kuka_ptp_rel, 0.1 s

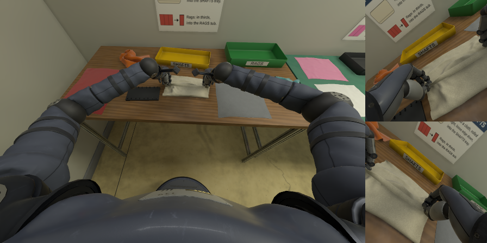R joints 75 32 -85 91 38 -61 69, 656 -91 884, 14 9 -99, 99 5 14, 0, tips 15 53 119, 19 58 125, 3 55 124, -13 51 121, -27 53 110. L joints 63 32 -67 90 37 -66 54, 657 116 883, 10 -9 -99, -99 6 -10, 0, tips 17 -48 120, 25 -57 126, 4 -53 124, -12 -50 122, -28 -52 109. Torso joints 657. Base. Head 3 58. Camera 119 4 1353, 53 3 -85, 5 -100 0

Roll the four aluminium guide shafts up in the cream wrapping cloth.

R: PTP_REL {A1 -0.23, A2 -0.17, A3 -0.04, A4 -0.40, A5 -0.21, A6 0.29, A7 -0.02}
L: PTP_REL {A1 -0.16, A2 -0.11, A3 -0.04, A4 -0.31, A5 -0.15, A6 0.29, A7 -0.06}
